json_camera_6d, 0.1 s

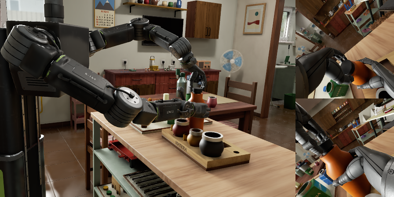R 217 39 1159, -1 4 100, 100 5 0, 75, tips 12 -5 105, 18 83 106, 4 83 106, -10 83 102, -24 89 85. L 217 -43 1145, -3 97 23, -84 10 -53, 49, tips 12 -8 104, 20 -70 105, 6 -70 105, -9 -34 55, -18 -33 50. Base. Camera 426, 4 -98 -21
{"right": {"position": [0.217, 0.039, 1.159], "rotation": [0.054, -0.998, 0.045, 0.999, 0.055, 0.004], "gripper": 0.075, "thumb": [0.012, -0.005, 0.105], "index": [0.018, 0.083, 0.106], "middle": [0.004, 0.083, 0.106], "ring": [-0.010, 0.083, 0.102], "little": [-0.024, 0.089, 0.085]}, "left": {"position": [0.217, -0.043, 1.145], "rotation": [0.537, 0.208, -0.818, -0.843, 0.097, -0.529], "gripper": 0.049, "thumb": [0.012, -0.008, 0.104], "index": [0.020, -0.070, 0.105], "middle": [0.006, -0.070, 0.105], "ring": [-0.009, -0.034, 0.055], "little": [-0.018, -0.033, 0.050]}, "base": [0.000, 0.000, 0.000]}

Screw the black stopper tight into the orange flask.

{"right": {"position": [0.216, 0.041, 1.160], "rotation": [0.056, -0.997, 0.045, 0.998, 0.056, 0.004], "gripper": 0.060, "thumb": [0.008, 0.027, 0.105], "index": [0.017, 0.064, 0.108], "middle": [0.003, 0.071, 0.105], "ring": [-0.010, 0.075, 0.103], "little": [-0.024, 0.089, 0.085]}, "left": {"position": [0.218, -0.042, 1.145], "rotation": [0.536, 0.209, -0.818, -0.843, 0.096, -0.528], "gripper": 0.040, "thumb": [0.012, -0.014, 0.104], "index": [0.020, -0.065, 0.105], "middle": [0.006, -0.065, 0.105], "ring": [-0.009, -0.034, 0.055], "little": [-0.018, -0.033, 0.050]}, "base": [0.000, 0.000, 0.000]}
